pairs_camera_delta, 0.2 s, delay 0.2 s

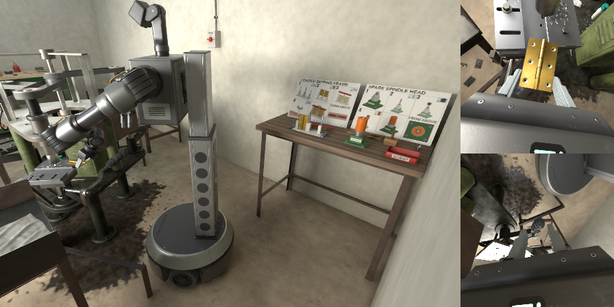R -643 -170 1449, 0 100 5, 93 1 -37, 40. L -819 51 1299, -61 65 44, 18 -43 88, 62. Base. Camera 1330, 0 -90 -44

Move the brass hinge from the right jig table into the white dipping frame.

R: position x=-10 y=+6 z=-33 rotation rx=-6.5 ry=+14.1 rz=-6.2 | L: position x=+50 y=-21 z=-17 rotation rx=+3.4 ry=+14.2 rz=+10.6 grip=-5 | base forward=+0 left=+0 turn_left=+0.0
